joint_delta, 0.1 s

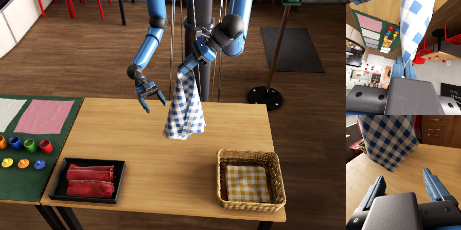R joints 13 -16 90 80 -53 -97, 466 -127 169, 71 64 -30, 67 -74 0, 80. L joints -4 31 110 46 -108 142, 585 23 496, 26 -71 -66, 94 35 0, 6. Torso joints 832. Base. Camera 1448 169 1156, -68 -15 -72, -18 98 -3

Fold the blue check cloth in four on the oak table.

L500500500500501500499 B500500500
